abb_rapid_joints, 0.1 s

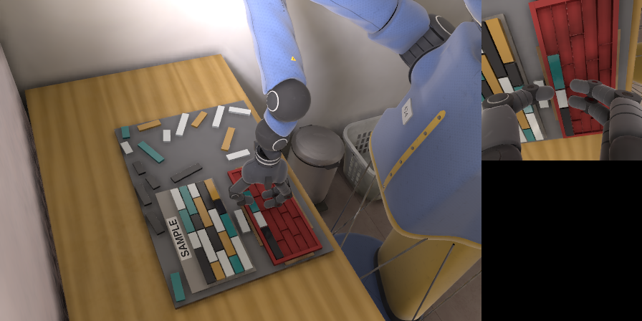R joints 114 10 -106 123 -67 14 15, 528 105 53, 0 0 -100, -99 -13 0, 24, tips 0 -24 158, 15 23 160, -15 23 160. Torso joints 593. Base. Camera 683 786 1033, -9 -64 -76, -100 3 9
MoveAbsJ [114.4,9.8,-105.8,123.2,-67.4,13.8,15.3], vmax, fine, tool0;
g_MoveTo 24.0;
Set_thumb [0.0,-23.9,158.2];
Set_index [15.2,22.6,160.3];
Set_middle [-15.2,22.7,160.3];
Set_torso [593.2];
Set_base [0.0,0.0,0.0];

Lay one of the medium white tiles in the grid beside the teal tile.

MoveAbsJ [114.1,12.3,-105.9,124.3,-68.6,13.5,23.2], vmax, fine, tool0;
Set_thumb [0.0,-24.1,158.3];
Set_index [15.2,22.1,160.2];
Set_middle [-15.2,22.1,160.1];
